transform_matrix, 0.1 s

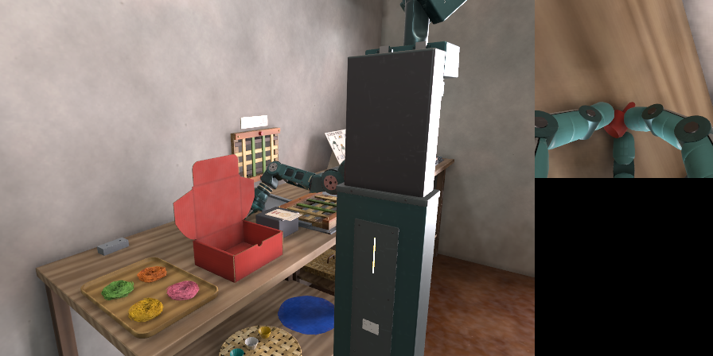R -23 646 21, -13 72 -68, 79 49 37, 14, tips 0 -18 152, 8 5 151, -16 9 152. Base. Camera -971 -324 492, 74 63 -23, 65 -76 -3
matrix: -0.604 0.786 -0.133 -0.023 0.484 0.494 0.722 0.646 0.633 0.372 -0.679 0.021; gripper: 0.014; thumb: 0.000 -0.018 0.152; index: 0.008 0.005 0.151; middle: -0.016 0.009 0.152
base: 0.000 0.000 0.000

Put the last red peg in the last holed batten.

matrix: -0.604 0.786 -0.132 -0.023 0.485 0.495 0.721 0.646 0.632 0.372 -0.680 0.022; gripper: 0.000; thumb: 0.000 -0.013 0.149; index: 0.001 0.001 0.147; middle: -0.007 0.004 0.147
base: 0.000 0.000 -0.001
